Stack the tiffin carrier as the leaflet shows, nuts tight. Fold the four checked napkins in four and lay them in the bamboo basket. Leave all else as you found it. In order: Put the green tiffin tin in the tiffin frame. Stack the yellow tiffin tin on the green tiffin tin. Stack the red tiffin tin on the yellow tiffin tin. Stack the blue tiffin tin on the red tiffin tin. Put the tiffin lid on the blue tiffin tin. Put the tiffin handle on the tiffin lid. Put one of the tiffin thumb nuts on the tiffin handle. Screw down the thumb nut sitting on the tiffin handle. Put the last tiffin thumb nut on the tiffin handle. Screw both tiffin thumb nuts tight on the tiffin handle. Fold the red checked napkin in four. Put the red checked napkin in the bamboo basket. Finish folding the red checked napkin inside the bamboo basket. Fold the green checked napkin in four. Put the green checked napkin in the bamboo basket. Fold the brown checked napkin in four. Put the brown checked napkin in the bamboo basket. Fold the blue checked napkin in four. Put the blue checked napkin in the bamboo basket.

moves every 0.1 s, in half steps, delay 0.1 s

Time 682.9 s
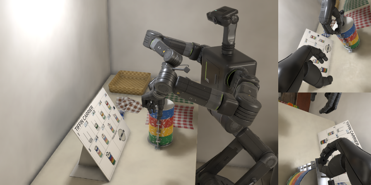C526 R524669567500600500427500431018t515529624i523562625m506563625r490543556l478542550e520618661 L517657518500600500540500408045t515483624i524423626m506423625r490460566l478461560e595632485

Rt501512497i500493498m500494498
Rt501514496i499492498m500493497
hold
hold
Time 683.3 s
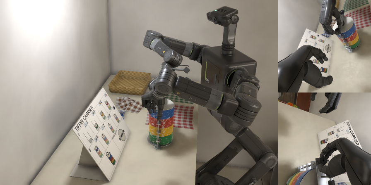C526 R524669567500600500427500431018t515530624i524562625m507563625r490543556l478542550e520619661 L517657518500600500540500408045t515483624i524423626m506423625r490460566l478461560e595632485

R503498503t501509498i499495499m499495499
R503500503
Rm500495498
R502502504i499494498
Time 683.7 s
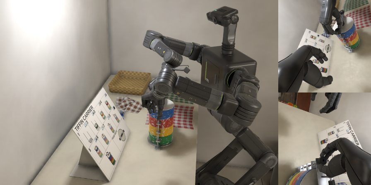C526 R524669567500600500427500431018t515529624i524562626m506563626r490543556l478542550e520619661 L517657518500600500540500408045t515483624i524423626m506423625r490460566l478461560e595632485

hold
hold
hold
R503500503
hold
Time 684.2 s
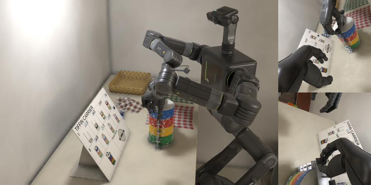C526 R524670567500600500427500431018t515529624i524562625m507563625r490543556l478542550e520619661 L517657518500600500540500408045t515483624i524423626m506423625r490460566l478461560e595632485

R503502503e501496498
hold
R503500503
R503500503
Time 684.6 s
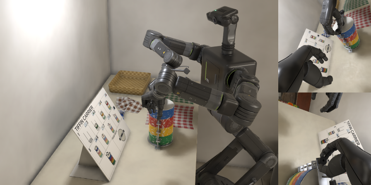C526 R524670567500600500427500431018t515529624i524562625m507563625r490543556l478542550e520618661 L517657518500600500540500408045t515483624i524423626m506423625r490460566l478461560e595632485

hold
hold
hold
Rt501505499i500497499m500497499
Rt500500499i500500501m500499500
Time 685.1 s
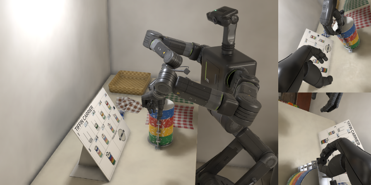C526 R524670567500600500427500431018t515529624i524562625m507563625r490543556l478542550e520618661 L517657518500600500540500408045t515483624i524423626m506423625r490460566l478461560e595632485

Rt500499500i500501500m500501500
Rt500498500i500502500m500502500
R500498503t500498500i500502499m500502499
Rt500497500i500503500m500503500
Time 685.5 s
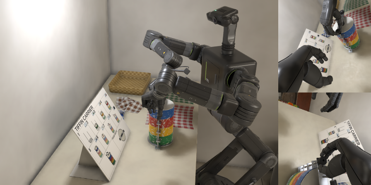C526 R524670567500600500427500431023t515527624i524565626m507566626r490543556l478542550e520619661 L517657518500600500540500408045t515483624i524423626m506423625r490460566l478461560e595632485

Rt500497500i500505500m500504500r500500503l500499503
Rr500499503
Rr500498507l501498506
Rr500499504l500499503
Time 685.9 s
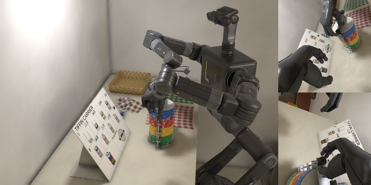C526 R524671567500600500427500431030t515525624i524569626m507570626r490541559l478540554e520619661 L517657518500600500540500408045t515483624i524423626m506423625r490460566l478461560e595632485

hold
Rr500500502l500500502
hold
Rr500500502
Rr500500502l501500502
R503494503r500500502 Lt500497500i500504500m500503500
R502478501 L502496501500494500500t500495500i500506500m500505500
